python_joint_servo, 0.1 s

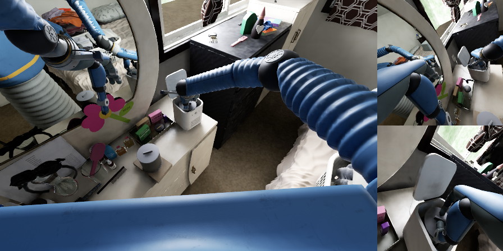R joints 83 2 54 58 51 54 -76, 878 -48 966, 10 -3 -99, 95 -31 10, 9, tips 29 49 176, 32 98 179, 11 70 118, -18 64 105. L joints 153 2 -2 126 -3 10 0, 629 285 1278, 0 0 -100, -100 0 0, 154, tips 26 17 196, 37 -167 198, 7 -168 200, -22 -169 194. Torso joints 538. Camera 101 -3 1696, 63 -4 -78, -6 -100 0
right.servo_j([1.448, 0.042, 0.948, 1.007, 0.888, 0.938, -1.330])
right.gripper.move(0.009)
right.move_thumb(0.029, 0.049, 0.176)
right.move_index(0.032, 0.098, 0.179)
right.move_middle(0.011, 0.070, 0.118)
right.move_ring(-0.018, 0.064, 0.105)
left.servo_j([2.664, 0.041, -0.028, 2.192, -0.045, 0.180, -0.005])
left.gripper.move(0.154)
left.move_thumb(0.026, 0.017, 0.196)
left.move_index(0.037, -0.167, 0.198)
left.move_middle(0.007, -0.168, 0.200)
left.move_ring(-0.022, -0.169, 0.194)
torso.move(0.538)

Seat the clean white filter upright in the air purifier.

right.servo_j([1.511, 0.071, 0.956, 1.083, 0.906, 0.953, -1.349])
right.gripper.move(0.018)
right.move_thumb(0.029, 0.041, 0.176)
right.move_index(0.031, 0.107, 0.178)
left.servo_j([2.665, 0.041, -0.028, 2.193, -0.044, 0.180, -0.005])
